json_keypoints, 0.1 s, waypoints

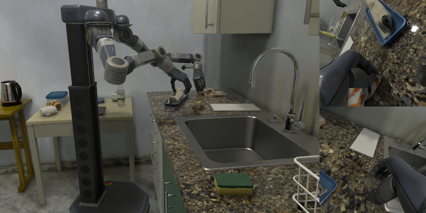R 471 -95 1032, -1 26 -96, 100 4 0, 42, tips 15 18 124, 21 75 125, 4 76 125, -13 76 122, -28 77 109. L 573 359 940, 24 -6 -97, 11 99 -3, 0, tips 13 -46 123, 22 -54 127, 3 -47 125, -13 -47 122, -28 -49 109. Base. Camera 555 -1472 1334, -14 95 -27, 99 14 -1
{"right": {"points": [472.4, -126.5, 1147.7, 439.7, -96.4, 1032.0, 501.6, -93.6, 1031.9], "thumb": [14.9, 18.4, 124.5], "index": [20.9, 75.0, 125.4], "middle": [3.6, 75.8, 125.0], "ring": [-12.7, 75.8, 122.0], "little": [-27.9, 77.4, 109.2]}, "left": {"points": [544.2, 366.3, 1056.1, 573.7, 369.3, 939.4, 571.5, 349.4, 940.1], "thumb": [12.9, -46.3, 123.3], "index": [22.1, -54.2, 126.7], "middle": [3.1, -47.0, 124.7], "ring": [-12.8, -47.4, 121.7], "little": [-27.9, -49.0, 108.8]}, "base": [0.0, 0.0, 0.000]}

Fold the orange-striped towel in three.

{"right": {"points": [471.4, -127.3, 1148.0, 438.8, -97.0, 1032.3, 500.9, -94.3, 1032.2], "thumb": [15.0, 18.9, 124.5], "index": [20.9, 75.1, 125.4], "middle": [3.6, 75.8, 124.9], "ring": [-12.6, 75.8, 122.0], "little": [-27.9, 77.6, 109.2]}, "left": {"points": [541.5, 362.2, 1071.6, 570.1, 366.9, 954.7, 569.8, 346.3, 955.6], "thumb": [19.1, -76.4, 106.4], "index": [19.1, -31.6, 116.5], "middle": [4.7, -39.1, 120.1], "ring": [-12.8, -48.1, 121.7]}, "base": [-0.6, 0.0, 0.000]}
